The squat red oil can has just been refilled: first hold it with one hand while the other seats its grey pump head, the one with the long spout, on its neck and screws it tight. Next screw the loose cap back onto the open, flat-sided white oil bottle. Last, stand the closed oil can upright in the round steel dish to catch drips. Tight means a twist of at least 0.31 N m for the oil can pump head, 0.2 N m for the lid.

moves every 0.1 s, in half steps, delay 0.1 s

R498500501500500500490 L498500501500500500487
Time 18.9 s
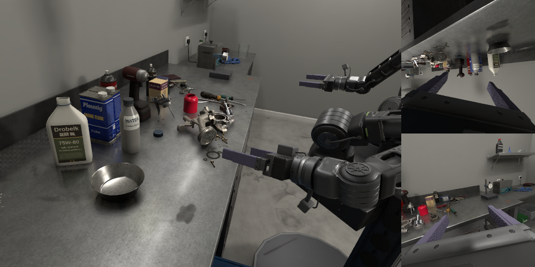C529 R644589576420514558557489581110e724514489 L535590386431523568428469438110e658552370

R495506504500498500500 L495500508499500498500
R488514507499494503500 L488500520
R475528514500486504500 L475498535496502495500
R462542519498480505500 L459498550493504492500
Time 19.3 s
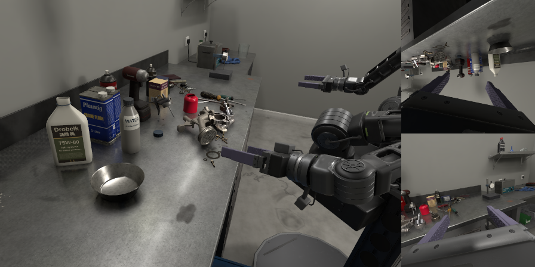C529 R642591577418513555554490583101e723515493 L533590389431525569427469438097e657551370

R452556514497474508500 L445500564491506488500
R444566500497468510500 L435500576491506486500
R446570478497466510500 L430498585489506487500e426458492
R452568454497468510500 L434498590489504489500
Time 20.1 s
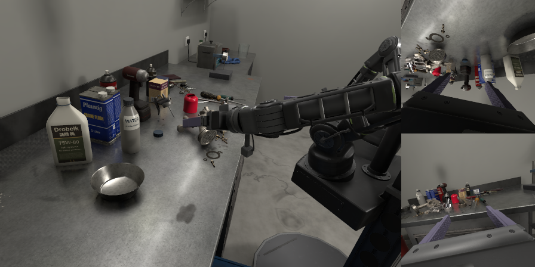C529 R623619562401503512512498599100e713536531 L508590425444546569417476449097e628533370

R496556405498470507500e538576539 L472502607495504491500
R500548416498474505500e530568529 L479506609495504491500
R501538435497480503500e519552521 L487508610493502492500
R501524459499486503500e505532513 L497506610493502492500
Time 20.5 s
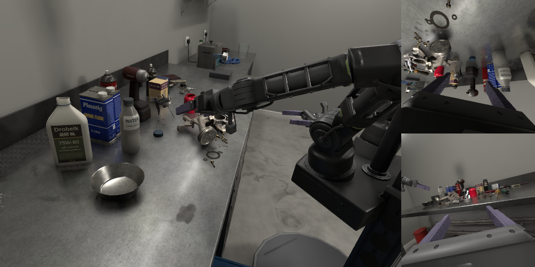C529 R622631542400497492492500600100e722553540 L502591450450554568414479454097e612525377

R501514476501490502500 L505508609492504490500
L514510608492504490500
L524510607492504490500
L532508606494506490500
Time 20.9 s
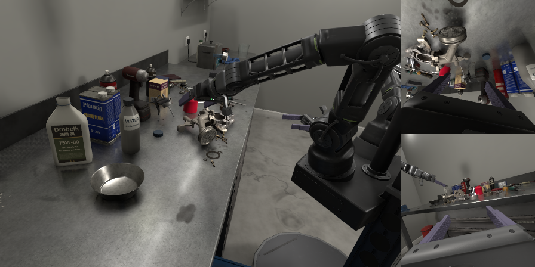C529 R622633538401496487487500599100e722558542 L504593475457562566411483457097e602517391

L531510604494506490500
L525512604491506488500
L512514605491506488500
L500516605491506488500
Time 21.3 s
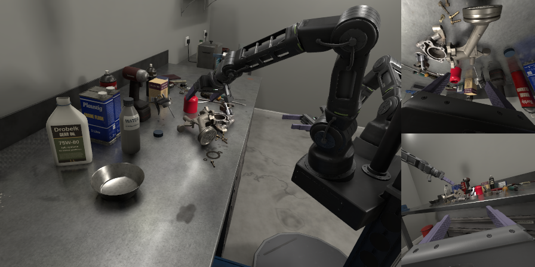C529 R623633538401496487487500599100e722558542 L509596498466570563408488462097e594514405

L491518604491506488500
L484522605491504488500
L481526602491504488500
L482530597492504490500
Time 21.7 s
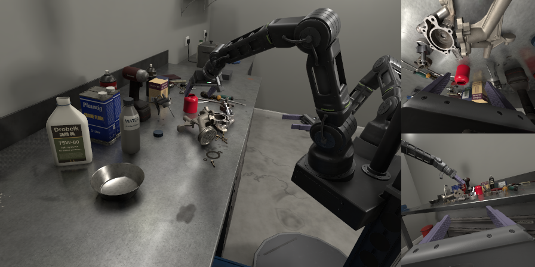C529 R622633538401496487487500599100e722558542 L507602522475577558406495467097e580517422

L483530584495504491500
L486526565495504493500
L491518544497502497500
L496510523499500498500
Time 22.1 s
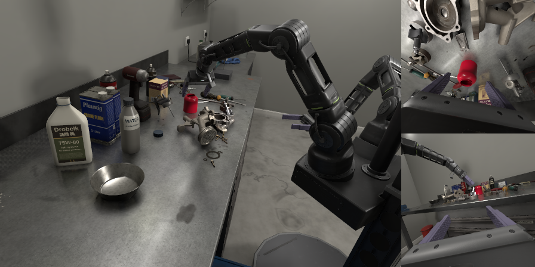C529 R622633538401496487487500599100e722558542 L503608540482582555405500470097e569525440

L497502510
hold
hold
hold
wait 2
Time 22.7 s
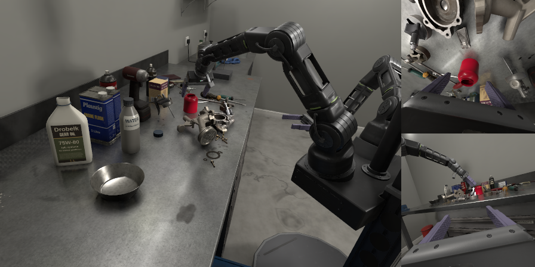C529 R623633538401496487487500599100e722558542 L503609542483582555405500470097e567527444

R501498497 L500496496
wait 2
R501498497
hold
L502500499
L501504502
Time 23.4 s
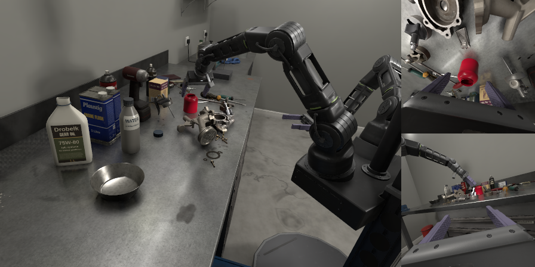C529 R623633538401496487487500599100e722558542 L503609542483582555405500470097e568527443

L498510507
L494520513
L494528517500502500500
L494538524
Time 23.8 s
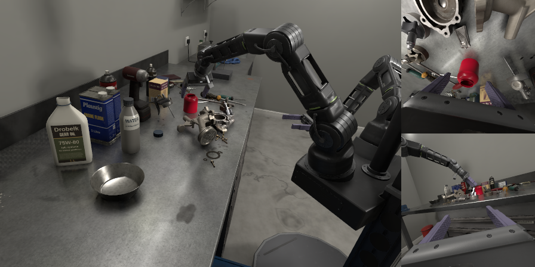C529 R623633538401496487487500599100e722558542 L502612543483582555405500470097e566529445

L491540527
L492536524
L495530519
L496520512
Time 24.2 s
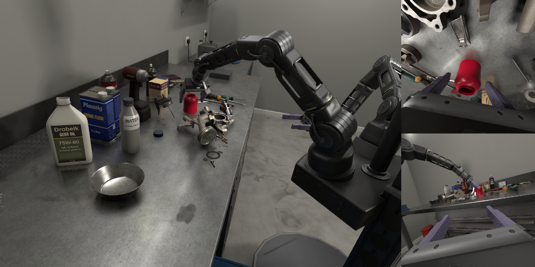C529 R623633538401496487487500599100e722558542 L500620549483582555404500471097e563535451

L498512507
hold
L500498500
L500498500500500500460
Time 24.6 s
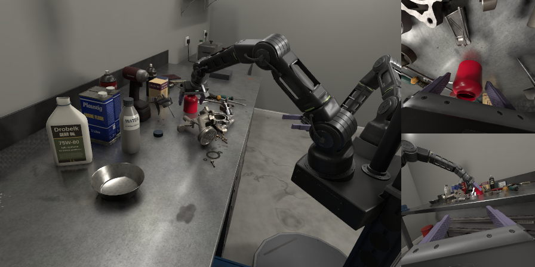C529 R623633538401496487487500599100e722558542 L499624551483582555404500471097e562537454

L502498499500500500460
L501498497500500500460
hold
L501498497500500500460
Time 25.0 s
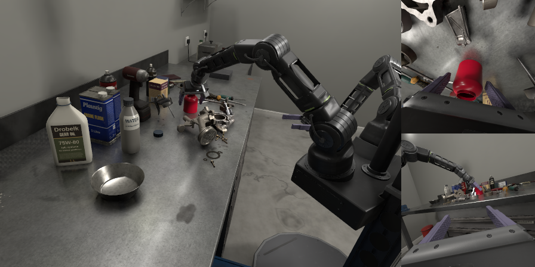C529 R623633538401496487487500599100e722558542 L499624552483582555404500471092e562537454

L502498499500500500460
L502498499500500500460
L501498497500500500490
L501498497500500500490
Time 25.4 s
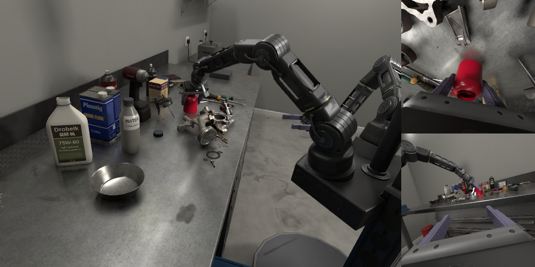C529 R623633538401496487487500599100e722558542 L499624552483582555404500471070e562537454

L501498497500500500490
hold
hold
hold
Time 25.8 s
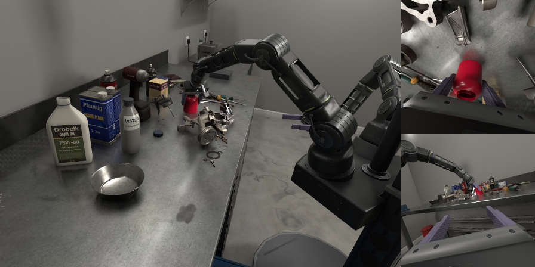C529 R623633538401496487487500599100e722558542 L499624552483582555404500471070e562537454

hold
hold
L502490499
L504480499
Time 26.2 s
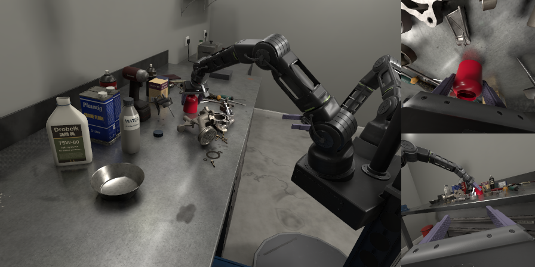C529 R623633538401496487487500599100e722558542 L499624552483582555404500471070e562537454

L511464502500504500500
L523450504501510502500
L541436506501518502500
L557428508500524500500
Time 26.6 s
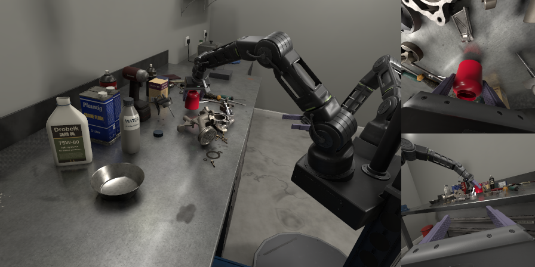C529 R622633538401496487487500599100e722558542 L502617552485582555403500474070e564535453

L571424511499528498500
L580424512500530500500
L586432512502532499500
L591442508502534499500
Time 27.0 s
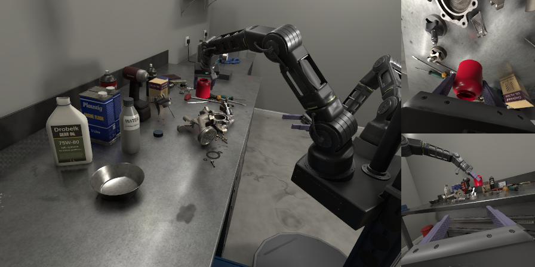C529 R623633538401496487487500599100e722558542 L516601555496582557400499494070e568529448

L596456506499534498500
L602470504499534498500
L606482498500536500500
L610490492500536500500
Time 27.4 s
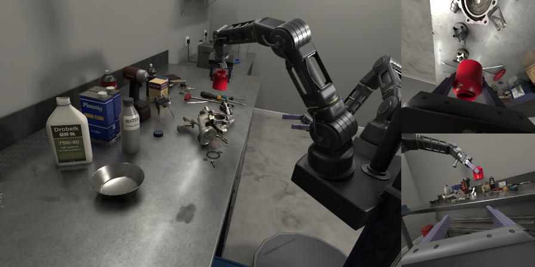C529 R623633538401496487487500599100e722558542 L537592556511582556402500520070e572525445

L610498486499534498500
L607508483501532497500
L604520480502530499500
L598530475500530500500
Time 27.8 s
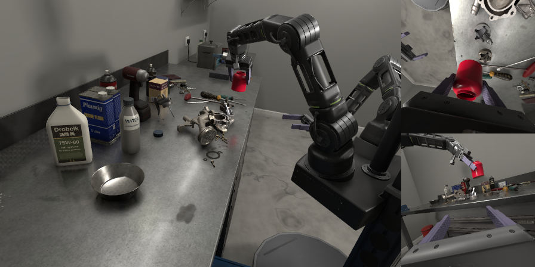C529 R623633538401496487487500599100e722558542 L561592554526582551411500545070e575521442

L594542471499528498500
L591550469499526498500
L590554466500528500500
L589554464500528500500
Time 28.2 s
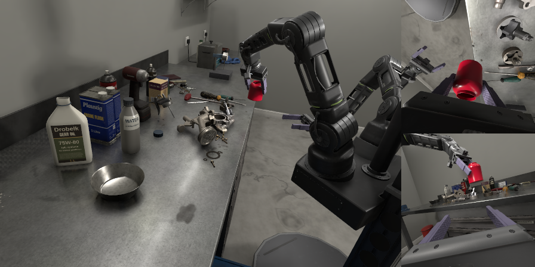C529 R623633538401496487487500599100e722558542 L583601548536582545422500563070e577520439

R495498498 L586552463500526500500e493504505
R486498497 L580554463500524500500
R472498494 L564554467499520498500
R463498493 L549552472499516498500
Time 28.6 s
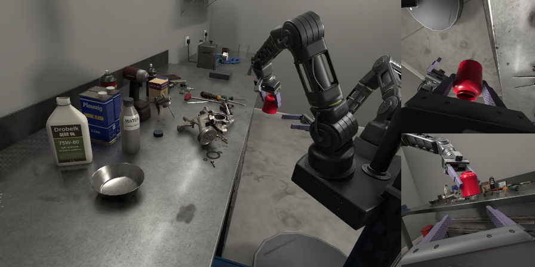C529 R621633538401496487487500599100e722558542 L602614541544582537436500577070e577520440

R454496492 L531546482500510500500
R449496490 L517536489500506500500
R451496491 L506522493
R461498493499502498500 L500510496
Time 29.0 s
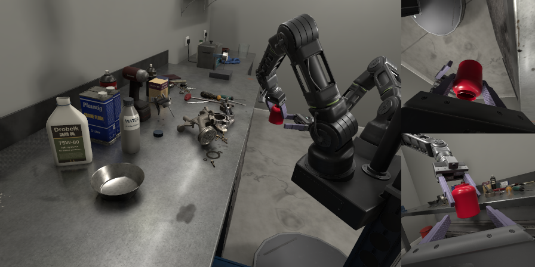C529 R611633536401496486486500599100e717560544 L610625537547582532444500583070e575522444

R472498494 L501502497
R483498496
R493498498
R497498499 L499498498
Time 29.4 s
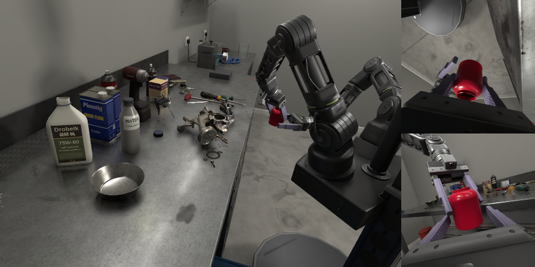C529 R605633535401497487487501599100e714561545 L610626537548582532444500583070e574523445

hold
hold
R501500497500500500460
R501500497500500500460
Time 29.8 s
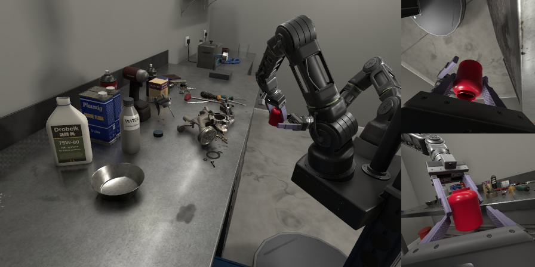C529 R604632535401497487487501599100e714561545 L610627537547582532444500583070e574523445

R501498497500500500460
R501498497500500500460
R499498498500500500460
R499498498502500499460
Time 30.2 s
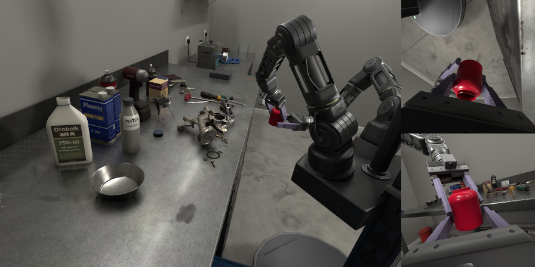C529 R604632535401497487487501599079e714561545 L610626537547582532444500583070e574523445

R500498500503500501460
R501498497501500502490
R502498499500500500490
R500498500500500500490
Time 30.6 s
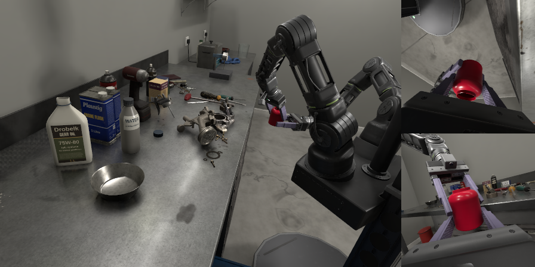C529 R604632535401497487487500599070e714561545 L610626537547582533444500583070e574523445

hold
hold
hold
hold
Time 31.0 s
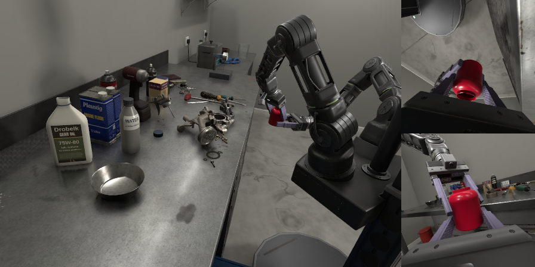C529 R604632535401497487487500599070e714561545 L610626537547582533443500582070e574523445

hold
L501498497500500500522
hold
hold
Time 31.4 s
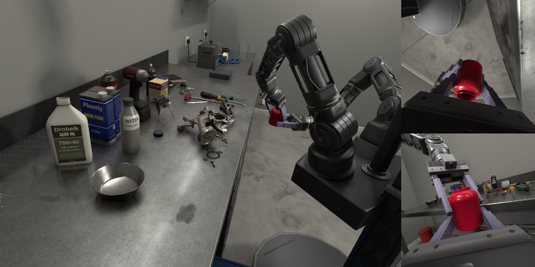C529 R604632535401497487487500599070e714561545 L610626537547582533443500582070e574523445

hold
hold
hold
hold
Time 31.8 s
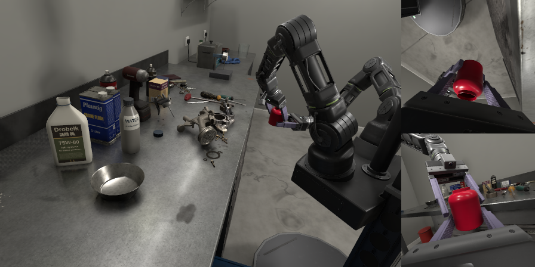C529 R604633536401497487487500599070e714561545 L610626537547582532444500583086e574523445

hold
hold
R501498497
hold
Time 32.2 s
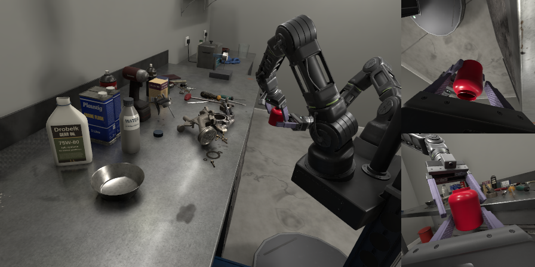C529 R604633535401497487487500599070e714561545 L610626537547582532443500582092e574523445

hold
L496492495
L489480489
L481466484
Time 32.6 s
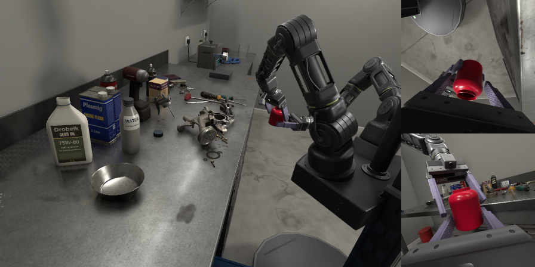C529 R604633535401497487487500599070e714561545 L609626537547582532443500582092e574523444

L471452481
L457444478496494501483
L442444477494484502500
L424448480490474502500
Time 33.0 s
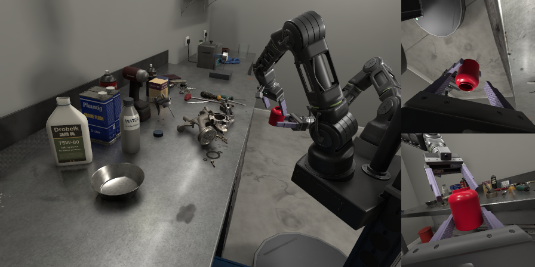C529 R604633535401497487487500599070e714561545 L603616533546582533442500581092e577519437

L406454485486462503500
L392462488485452506500
L386466488486446508500
L382470489488442507500
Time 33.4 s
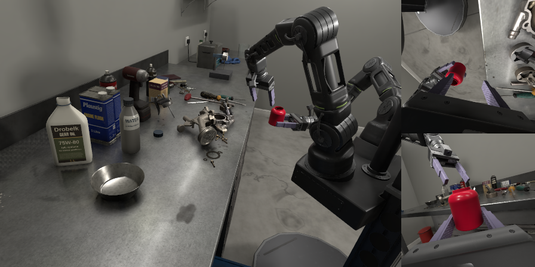C529 R604633535401497487487500599070e714561545 L582606530534586536422505562076e581516429

L381474490491440505500
L378478489493440505500
L378484489495440504500
L378488489498438505500
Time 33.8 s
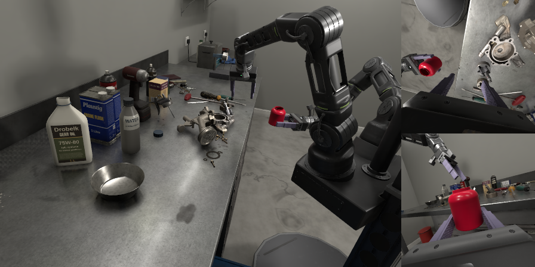C529 R604633535401497487487500599070e714561545 L556600527514590541402506521075e582516426

L378492489501438504500
L377494487506438504500
L375496488508438503500
L393496490510446503500
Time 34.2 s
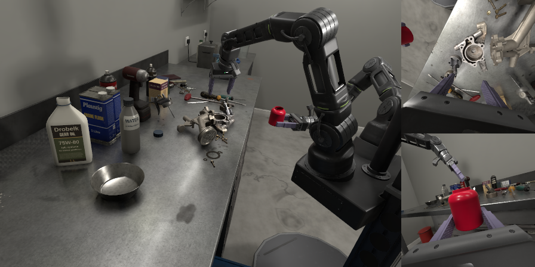C529 R604633535401497487487500599070e714561545 L528599525492590543404504474075e579517428

L421500494508460503500
L440504495508470503500
L447504495508472503500
L440504493510468503500
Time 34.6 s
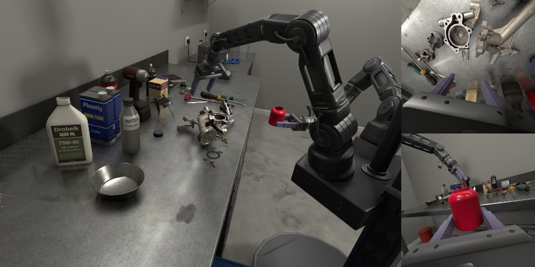C529 R604633535401497487487500599070e714561545 L508599524477587543418506444075e577518431

L415510492514458503500
L396516486517452504500
L404516485517456504500
L427514487514466503500
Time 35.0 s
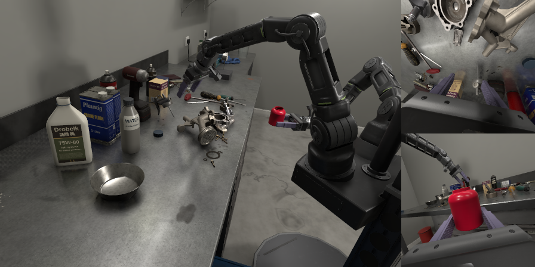C529 R604633535401497487487500599070e714561545 L491601523463583542438511423075e580519445

L453512490510478503500
R501498497 L476506492505488502500
L490502495
hold
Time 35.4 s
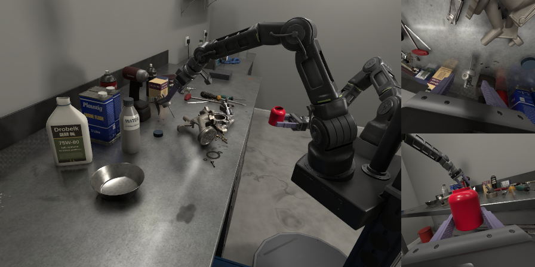C529 R604633535401497487487500599070e714561545 L479604521454579541452517414075e579523452

hold
hold
hold
L503498497
